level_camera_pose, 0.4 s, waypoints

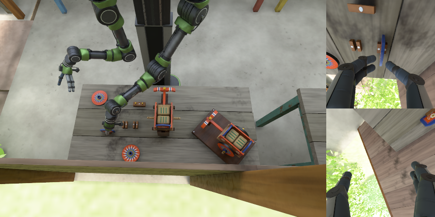R -667 1099 571, -23 59 -78, 81 -32 -48, 126, tips 0 -75 146, 12 74 147, -12 74 147. L -390 1203 313, -37 93 2, -3 0 -100, 21, tips 0 20 145, 12 -18 147, -12 -19 147. Base. Camera 1302, -2 94 35, 100 2 0
R333775393477559422581468452126t500500500i500500500m500500500 L403801328463593502497500400021t500500500i500500500m500500500 B500500500

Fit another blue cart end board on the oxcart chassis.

L399809328463593501498501400021
